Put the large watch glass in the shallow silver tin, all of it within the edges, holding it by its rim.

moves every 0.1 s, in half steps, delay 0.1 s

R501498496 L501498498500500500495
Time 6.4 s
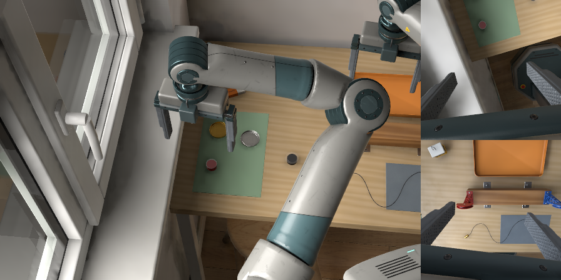C557 R581832496500600500596500473128e625777424 L477816451500600500596500473128e555779443

L500492506498506495500e492486499
L500486523492514487491e475460498
L502480551489524477500e458428492
L507478578488532473488e444408485
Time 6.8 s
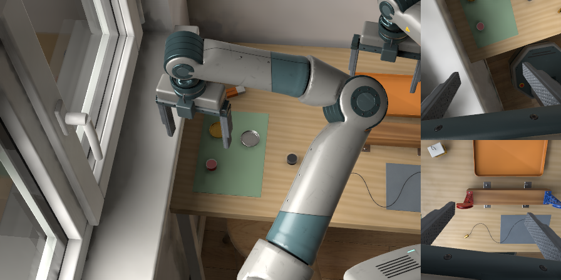C557 R581832496500600500596500473128e625777424 L477815453504600497595495469114e554776443

L525494595493536470500e442404478
L548518601498538470489e451416475
L572548588502536469500e465430473
L589572568506536470489e478442471
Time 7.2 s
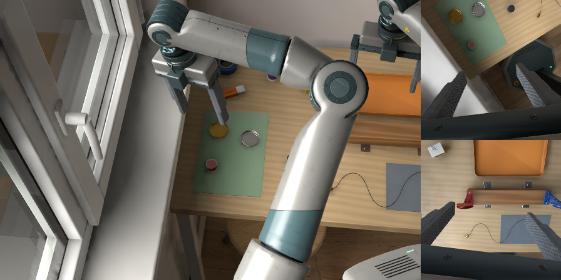C557 R581832496500600500596500473128e625777424 L481815468520597489584477451091e545761440

L598588548510534472500e483446469
R501498496 L602596530513534475489e496464475
L602600518517534476500e511490487
L599604508520532479489e528516497
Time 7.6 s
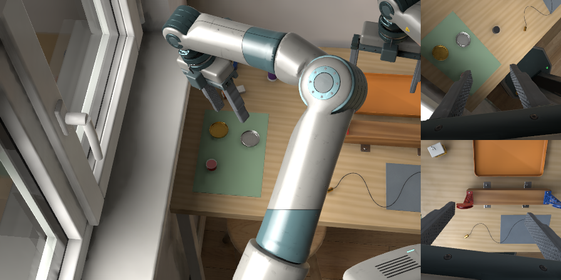C557 R581832496500600500596500473128e625777424 L496830477533594487568467435069e541752435

L595606505523532482500e540528501
L593606500526530486500
L573586497523524489500e530520500
L544550496515514494500e504496495
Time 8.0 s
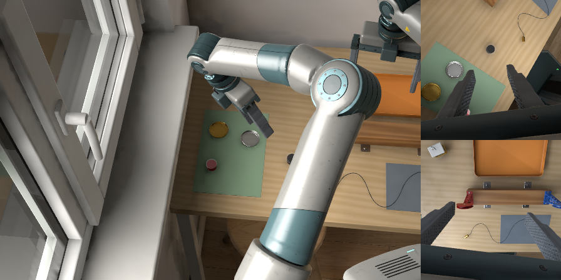C557 R581832496500600500596500473128e625777424 L512848478540591492551470420058e547755434

L516518497e479474493
L512512496506506500492e475470492
L534542495513514498500e495490496
L559572495525522496500
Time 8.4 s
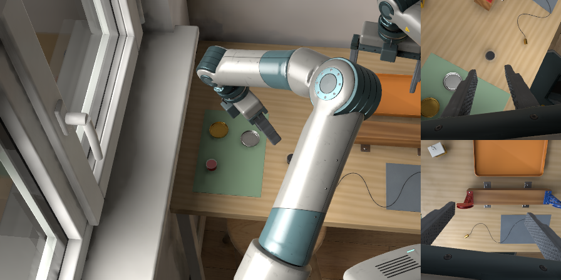C557 R581832496500600500596500473128e625776424 L516853478542591495546474415050e546752433

L567584495530528498500
L559576495534530499500
L542558495534526505500
L528540497532520507500
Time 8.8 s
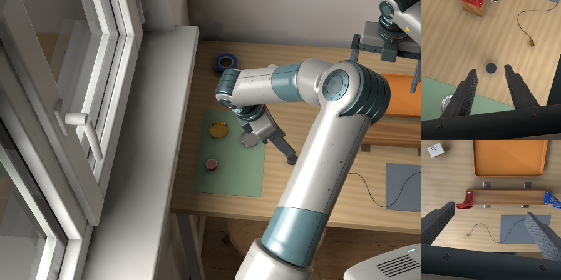C557 R581832496500600500596500473128e625777424 L526866477543590503532488406050e550754432

L515522499
hold
hold
L501498498
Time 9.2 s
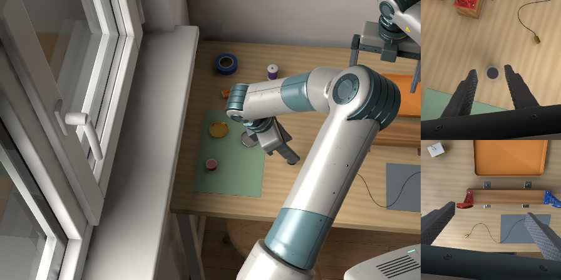C557 R581832496500600500596500473128e625776424 L529871477541591511526500403050e554756430

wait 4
L501496496
hold
hold
L501496496
hold
hold
L505512498502500501497
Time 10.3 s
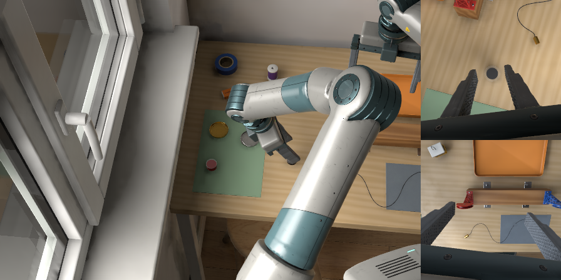C557 R581832496500600500596500473128e625776424 L529870477541591511526500403050e554755430

L509526499
L513538500500500500497
L513540500500500500497
L510532501500500500497e501522515
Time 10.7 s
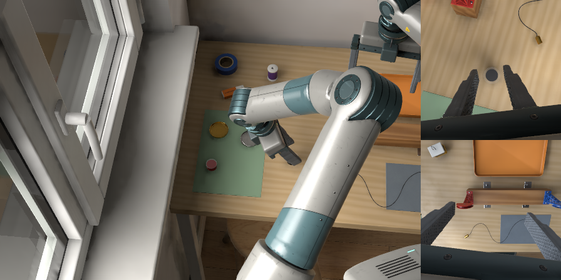C557 R581832496500600500596500473128e625776424 L530875477541591511526500403044e555758431

L508520501502500501497e499514510
L504510499
hold
hold
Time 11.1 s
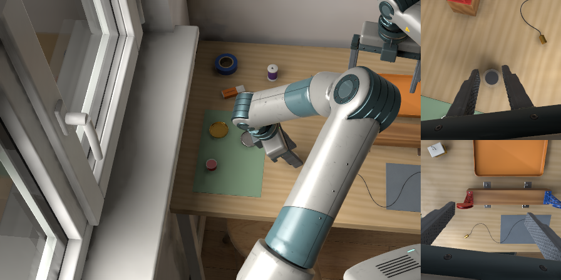C557 R581832496500600500596500473128e625776424 L532878477541591511525500403041e555760433

L501498498500500500497
hold
L501498498500500500497
hold
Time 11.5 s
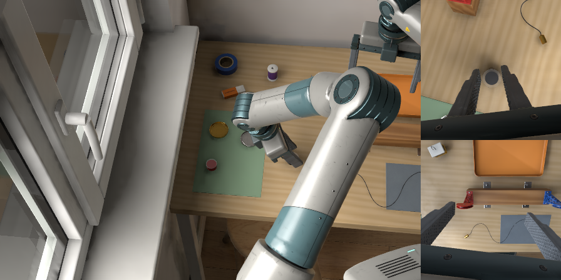C557 R581832496500600500596500473128e625776424 L532879477541591511525500403035e555760433

L501498498500500500497
hold
L501498498500500500497
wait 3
L498488499499500502500
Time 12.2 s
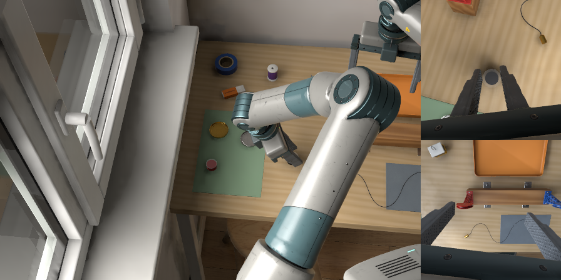C557 R581832496500600500596500473128e625776424 L532879477541591511525500403033e555760433

L492478504499496504500
L477468513495490513500e501482485
L457464526491482520500e496478486
L436468544488476528500e492492497
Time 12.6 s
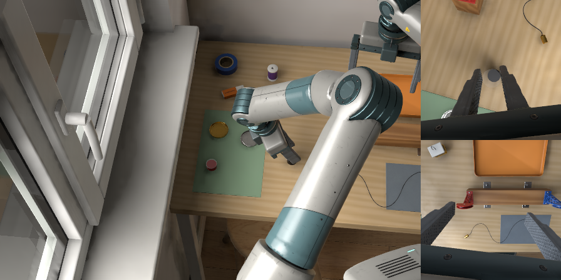C557 R581832496500600500596500473128e625777424 L530876479537592511529500404033e556759432

L419474557486474529500
L411488563486474529500
L411500563486474529500
L421514551487474532500
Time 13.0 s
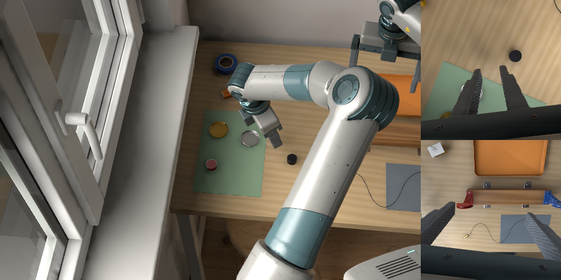C557 R581832496500600500596500473128e625777424 L517872488521598507542498409033e554759432

L438524538488474530500
L459526522491478527500
L477524511493482521500
hold
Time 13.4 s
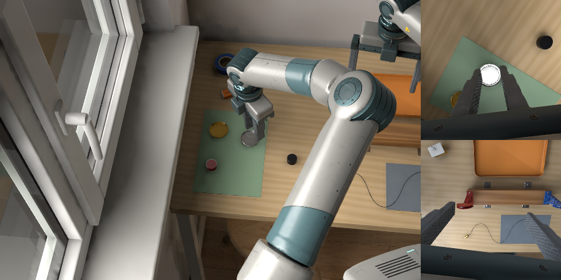C557 R581832496500600500596500473128e625777424 L506876495504600501555499416033e556769438

L496508499497494508500
L498500499
hold
L501498498502500501500
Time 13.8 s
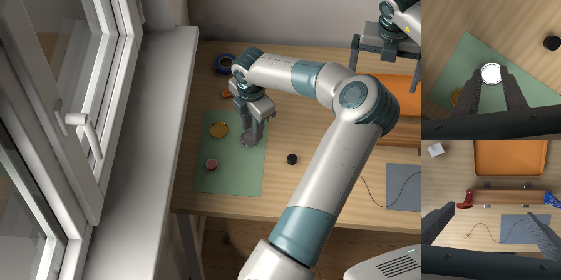C557 R581832496500600500596500473128e625777424 L506877495500600500558500419033e558773438

hold
hold
hold
L501500498
L501504498
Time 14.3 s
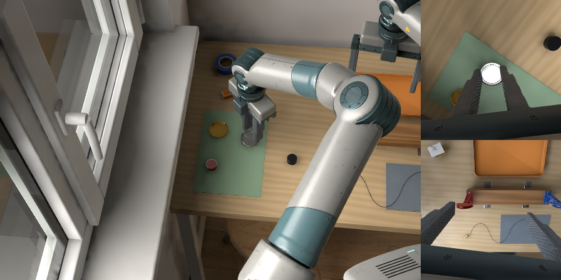C557 R581832496500600500596500473128e625777424 L506877495500600501558501419033e559773438

L501508498498500499500
L501512498
L503512499
L503510499
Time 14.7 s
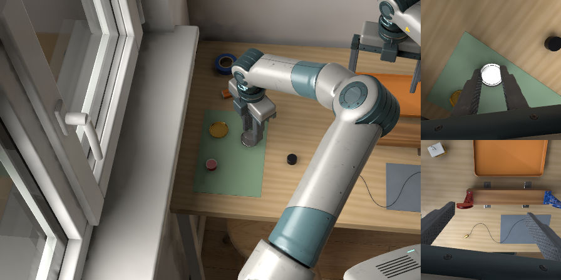C557 R581832496500600500596500473128e625777424 L506879495500600500558500419033e558774439

L501506498
hold
hold
hold
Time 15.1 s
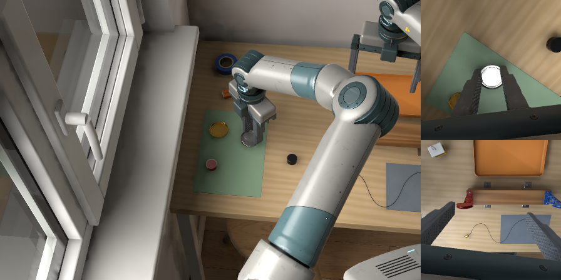C557 R581832496500600500596500473128e625777424 L506881495500600500558500419033e558775439

L501498496500500500509
hold
L503498499500500500504
L503488499
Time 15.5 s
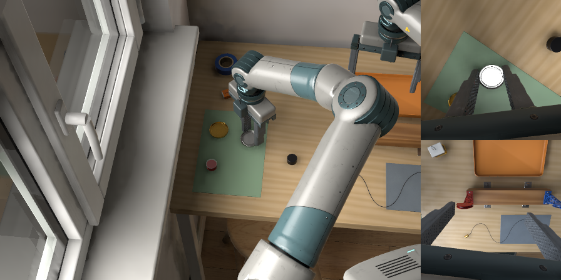C557 R581832496500600500596500473128e625777424 L506881495500600500558500419042e558775439

L501478498502500501507e497488497
L501458498
L499442497500500500508
L501428498
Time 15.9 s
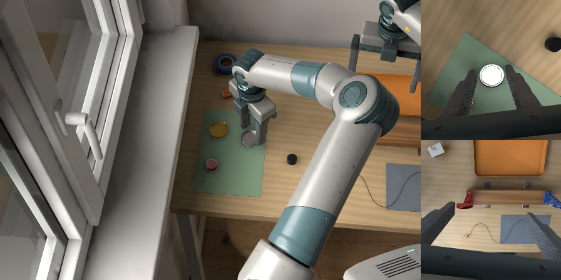C557 R581832496500600500596500473128e625777424 L506878495500600500558500419053e558773438

L501424498
L501430498500500500500
L501444496
L501462496
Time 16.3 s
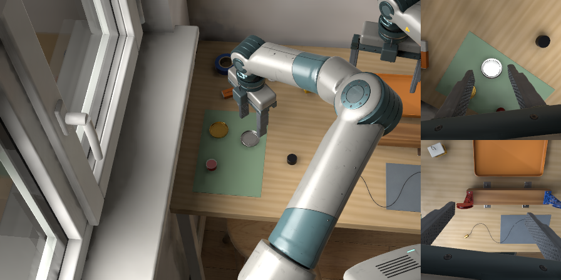C557 R581832496500600500596500473128e625777424 L506865495500600500558500419061e558767435

L501480496
hold
hold
hold
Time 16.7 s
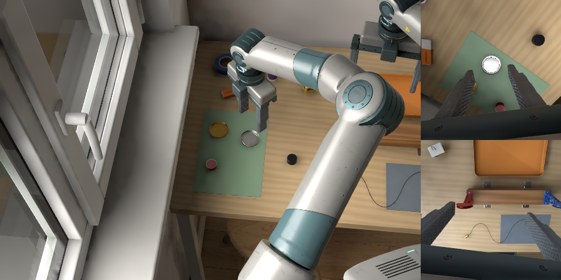C557 R581832496500600500596500473128e625777424 L506862495500600500558500419061e559766434

hold
hold
hold
hold
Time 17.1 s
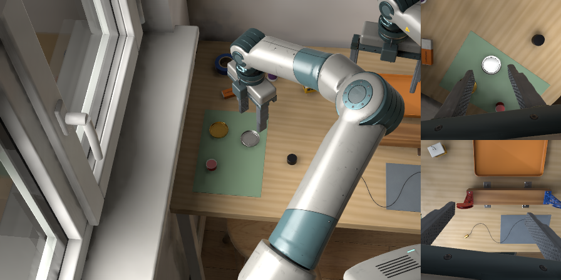C557 R581832496500600500596500473128e625777424 L506862495500600500558500419061e559766434

hold
hold
hold
hold
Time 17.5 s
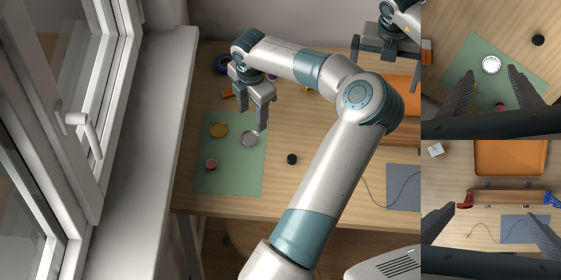C557 R581832496500600500596500473128e625777424 L506862495500600500558500419061e559766434

done
